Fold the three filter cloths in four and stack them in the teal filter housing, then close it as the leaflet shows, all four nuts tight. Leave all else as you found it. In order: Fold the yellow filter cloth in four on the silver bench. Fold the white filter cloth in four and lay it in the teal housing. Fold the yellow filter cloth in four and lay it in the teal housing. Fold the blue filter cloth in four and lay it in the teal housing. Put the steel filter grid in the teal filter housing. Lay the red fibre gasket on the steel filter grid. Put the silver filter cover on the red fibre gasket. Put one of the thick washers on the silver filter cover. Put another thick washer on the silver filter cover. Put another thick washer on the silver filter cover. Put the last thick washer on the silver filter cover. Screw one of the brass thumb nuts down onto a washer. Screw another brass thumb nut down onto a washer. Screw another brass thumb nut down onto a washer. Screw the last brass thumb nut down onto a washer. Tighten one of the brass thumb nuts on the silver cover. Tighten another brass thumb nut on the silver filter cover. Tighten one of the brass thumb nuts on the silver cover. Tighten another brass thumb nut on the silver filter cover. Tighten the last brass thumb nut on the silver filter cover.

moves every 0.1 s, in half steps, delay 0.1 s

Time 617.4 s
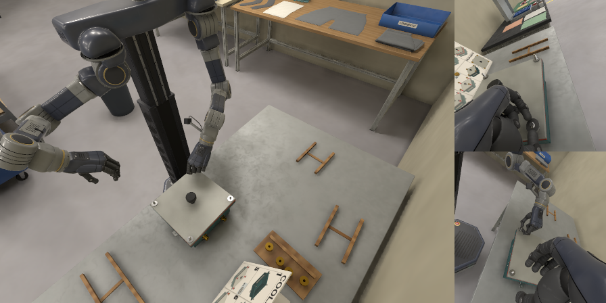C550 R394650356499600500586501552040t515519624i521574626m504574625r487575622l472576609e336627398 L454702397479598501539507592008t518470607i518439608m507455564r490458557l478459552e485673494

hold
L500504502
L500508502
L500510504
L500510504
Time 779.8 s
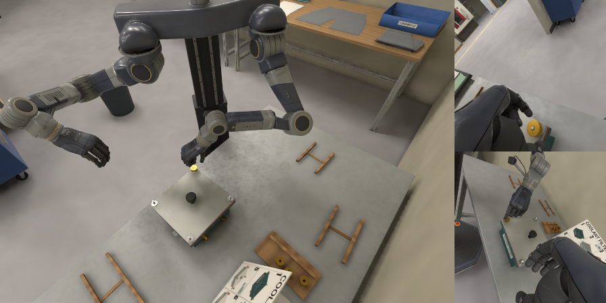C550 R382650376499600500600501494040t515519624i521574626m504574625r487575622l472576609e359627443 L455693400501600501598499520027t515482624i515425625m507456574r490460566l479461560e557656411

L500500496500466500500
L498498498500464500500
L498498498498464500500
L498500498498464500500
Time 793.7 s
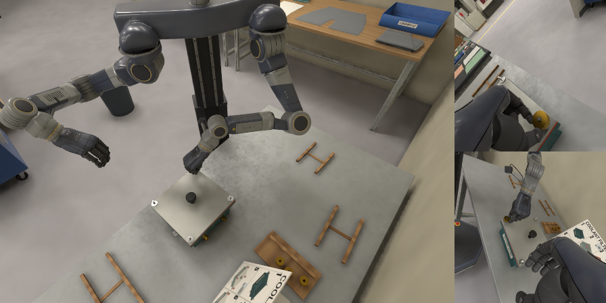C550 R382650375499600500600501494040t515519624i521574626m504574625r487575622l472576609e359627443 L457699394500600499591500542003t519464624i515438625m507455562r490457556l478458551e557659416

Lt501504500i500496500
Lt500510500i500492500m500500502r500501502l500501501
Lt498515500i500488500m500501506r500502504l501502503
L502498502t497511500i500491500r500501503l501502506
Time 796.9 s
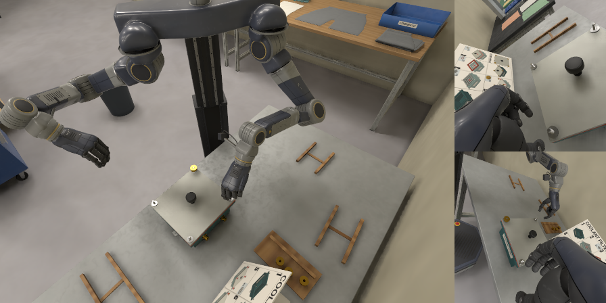C550 R382650375499600500600501494040t515519624i521574626m504574625r487575622l472576609e359627443 L495688358499600501553500585025t515481624i515426625m506456574r490459566l478461559e572655424

L552508442500486500500
L552508442498488500500
L552510442498488500500
L554514440498488500500e505484482
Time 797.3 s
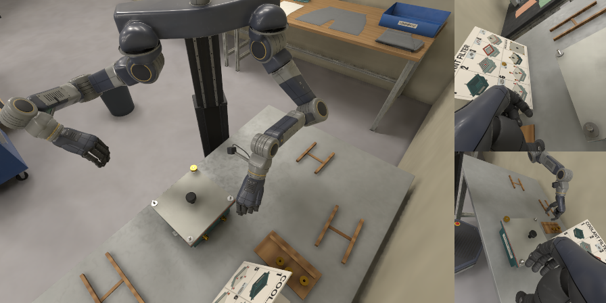C550 R382650375499600500600501494040t515519624i521574626m504574625r487575622l472576609e359627443 L506690344499600501544500590025t515481624i515426625m506456574r490459566l478461559e573653422

L555516436498488500500e505480478
L553518436500488500500
L553522436500488500500
L552528438498490500500
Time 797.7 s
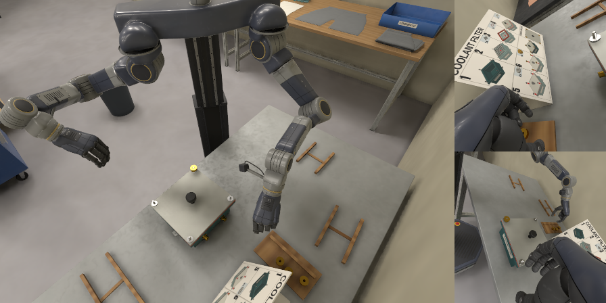C550 R382650376499600500600501494040t515519624i521574626m504574625r487575622l472576609e359627443 L518694330499600501535500594025t515481624i515426625m506456574r490459566l478461559e574649417

L548530444498492500500
L542534452498494500500
L535540465
L529548475
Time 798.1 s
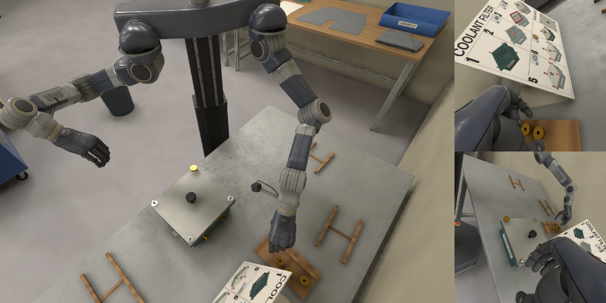C550 R382650375499600500600501494040t515519624i521574626m504574625r487575622l472576609e359627443 L528701317499600501529500596025t515481624i515426625m506456574r490459566l478461559e571647412

L521556483e485500487
L516554489
L510544494
L506532498
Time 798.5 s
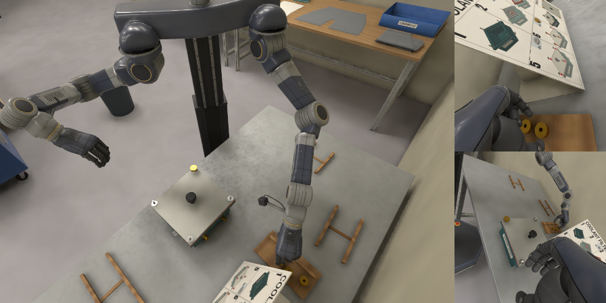C550 R382650376499600500600501494040t515519624i521574626m504574625r487575622l472576609e359627444 L532713312499600500529500596025t515481624i515426625m506456574r490459566l478461559e568647409

hold
hold
L502498504
hold
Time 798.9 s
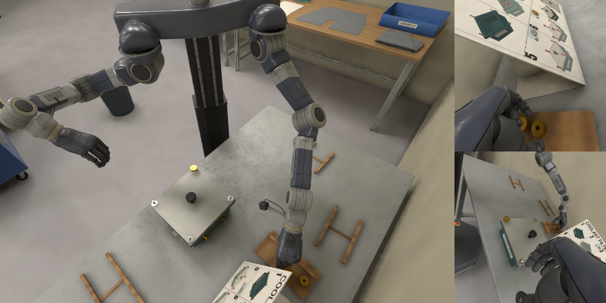C550 R382650375499600500600501494040t515519624i521574626m504574625r487575622l472576609e359627444 L533717311499600500529500596025t515481624i515426625m506456574r490459566l478461559e566648408

hold
hold
L502500500500498500500
L502504498
L502508496500498500500
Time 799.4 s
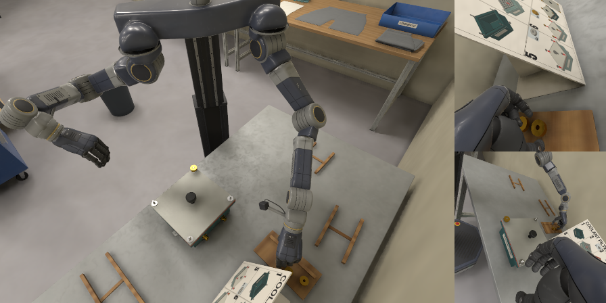C550 R382650375499600500600501494040t515519624i521574626m504574625r487575622l472576609e359627443 L533717311499600500529500596025t515481624i515426625m506456574r490459566l478461559e566648408

L502510494500498498500
L504512496
L502514498500498500500
L502516502
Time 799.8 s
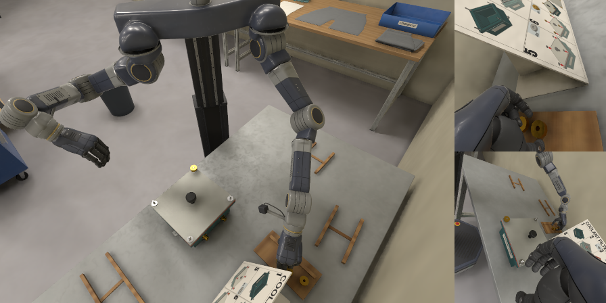C550 R382650375499600500600501494040t515519624i521574626m504574625r487575622l472576609e359627444 L534720310500600500527500596025t515481624i515426625m506456574r490459566l478461559e564648406

L502516504
L500512502
L500508502
hold
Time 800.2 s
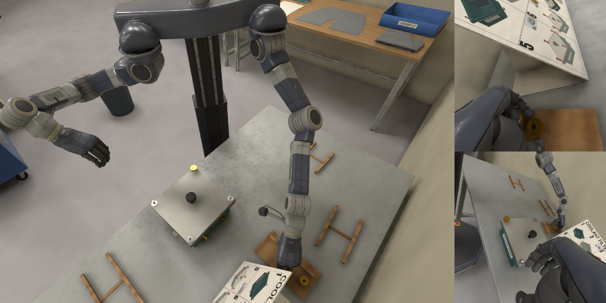C550 R382650376499600500600501494040t515519624i521574626m504574625r487575622l472576609e359627444 L534723310500600501527500596025t515481624i515426625m506456574r490459566l478461559e562648406

hold
hold
Lt500496500i500504500
hold
Lt500496500
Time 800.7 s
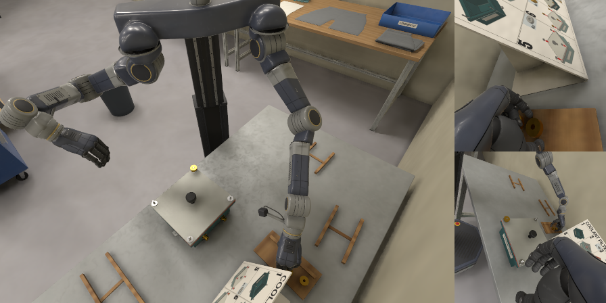C550 R382650376499600500600501494040t515519624i521574626m504574625r487575622l472576609e359627444 L533724310500600500527500596023t515480624i515427625m506456574r490459566l478461559e561648406

Lt500497500i500504500
Lt500497500
Lt500497500i500504500
Lt500497500i500504500
Lt500496500
Lt500498499i500502499
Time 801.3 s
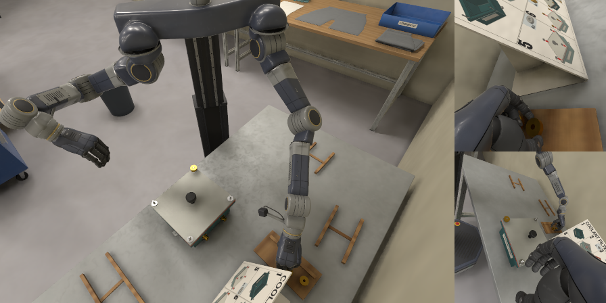C550 R382650375499600500600501494040t515519624i521574626m504574625r487575622l472576609e359627444 L533724310500600500527500596015t515474624i516432625m506456574r490459566l478461559e562648406

Lt500494498i500506498m500500498r500500498l501499498
Lt501491498i501509498m500500497r500500497
Lm500500497l501499497
Lm500500497r500500497
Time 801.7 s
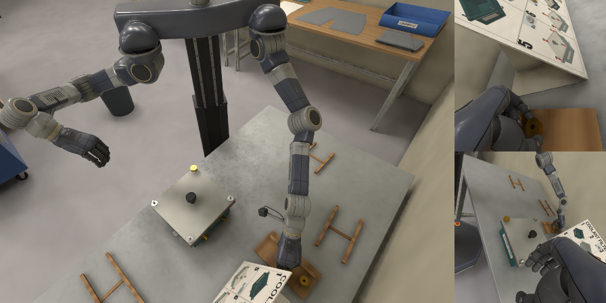C550 R382650375499600500600501494040t515519624i521574626m504574625r487575622l472576609e359627444 L534724310500600500527500596013t515473624i515433625m506456572r490459564l479460558e561648406

Lt500491498i501509498m500500497r500500497l501500498
Lm500500497l500500498
Lm500500497r500500497l500500498
hold
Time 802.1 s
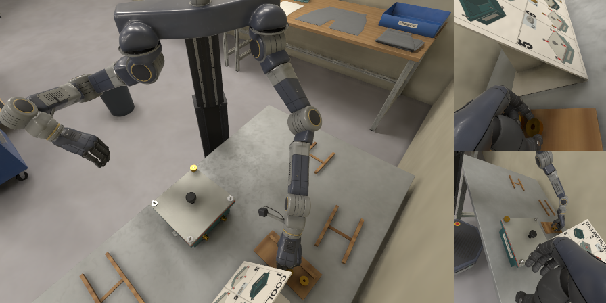C550 R382650375499600500600501494040t515519624i521574626m504574625r487575622l472576609e359627444 L534724310500600500527500596013t516473624i516434625m506456568r490460561l479460555e562648406

Lm500500497r500499497l500499498
hold
Lm500500497r500499498l500499498
hold
Lm500499498r500499498l500499498
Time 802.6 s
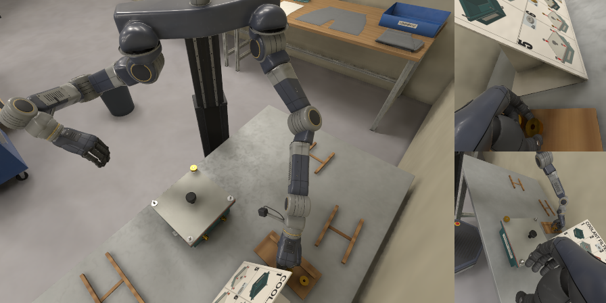C550 R382650375499600500600501494040t515519624i521574626m504574625r487575622l472576609e359627444 L534724310500600500527500596013t515473624i516434625m506456564r490459557l478459552e562648406

hold
L502492504
L502478504
L500462504
L496448506
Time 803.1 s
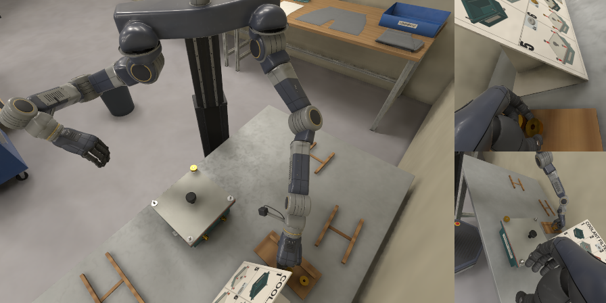C550 R382650375499600500600501494040t515519624i521574626m504574625r487575622l472576609e359627444 L534722310500600500527500596013t515473624i515434625m506455562r490458556l478458550e563648406

L491436514
L481428525e531488513
L475430531e529490513
L469436535e523494513
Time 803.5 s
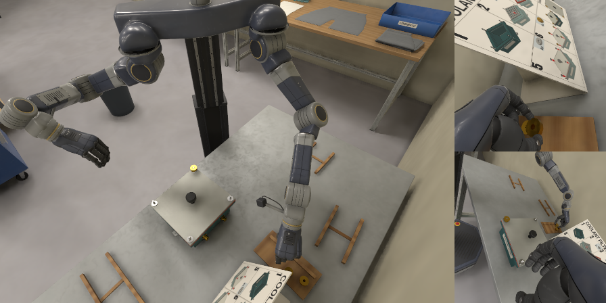C550 R382650375499600500600501494040t515519624i521574626m504574625r487575622l472576609e359627444 L531709312500600500527500596013t515473624i515434625m506455562r490458556l478458550e568647409

L463442537
L459450538500502500500
L453458538
L443460538502504500500
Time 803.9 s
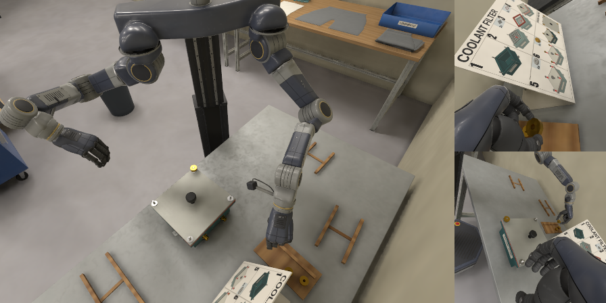C550 R382650376499600500600501494040t515519624i521574626m504574625r487575622l472576609e359627443 L523696320500600500527500596013t515473624i515434625m506455562r490458556l478458550e572646412

L435462537
L429464535500504500500
L427470533500506502500e483494479
L429476529500506502500e481490475
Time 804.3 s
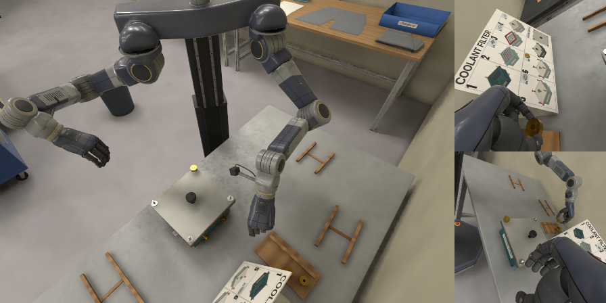C550 R382650375499600500600501494040t515519624i521574626m504574625r487575622l472576609e359627443 L509688327500600500529500596013t515473624i515434625m506455562r490458556l478458550e570647410

L433484523500506500500
L433492517500506500500
L432496509500508500500
L430498499500508500500
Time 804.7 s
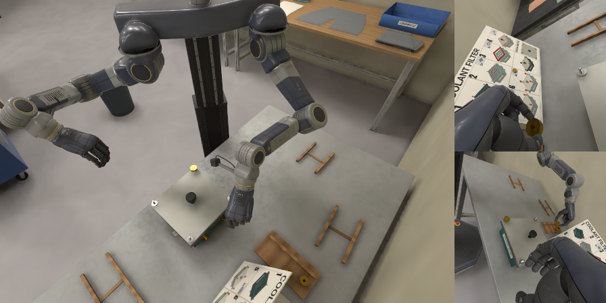C550 R382650376499600500600501494040t515519624i521574626m504574625r487575622l472576609e359627443 L494685332500600500534500594013t515473624i515434625m506455562r490458556l478458550e564646405

L426498491500508500500
L421498487500508502500e446480458
L421498483500508502500e444476460
L423500481498508500500e439476464
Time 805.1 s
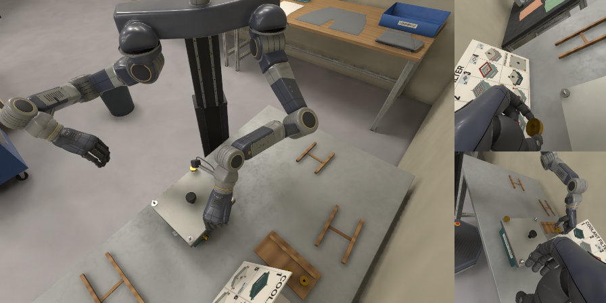C550 R382650375499600500600501494040t515519624i521574626m504574625r487575622l472576609e359627443 L477685330500600501539499592013t515473624i515434625m506455562r490458556l478458550e554643397

L429500483498508500500
L439504484498508500500
L453508488498508502500
L466512491500506502500
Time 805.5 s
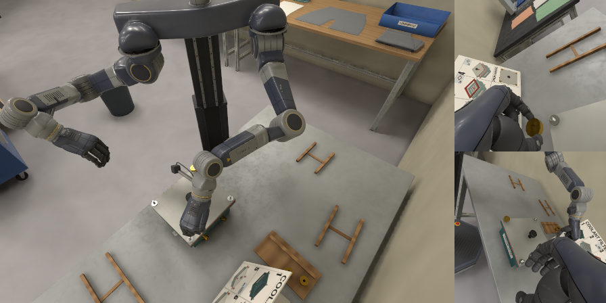C550 R382650375499600500600501494040t515519624i521574626m504574625r487575622l472576609e359627444 L461686326501600501545499589013t515473624i515434625m506455562r490458556l478458550e541638390

L482510497
L494504500498502500500
hold
hold
